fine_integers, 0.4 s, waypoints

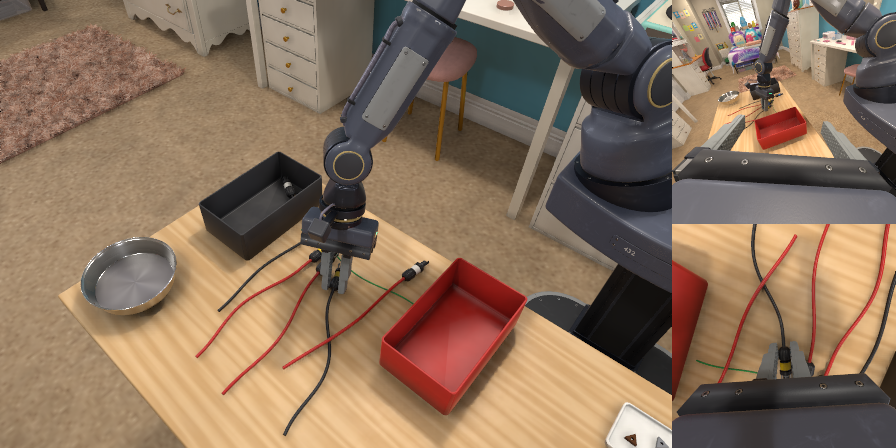R 497 -412 18, 28 13 -95, 42 -91 0, 17. L 467 25 280, -23 -92 -31, -91 31 -26, 110. Camera 843 -87 657, -51 -47 -72, -67 74 -1
49702,-41236,1843,-29685,-6513,-4641,1700,46666,2461,28018,10196,-17596,10637,11000

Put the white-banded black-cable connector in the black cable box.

49618,-40734,1938,-29924,-5969,-4710,1198,46682,2462,28014,10190,-17600,10648,11000
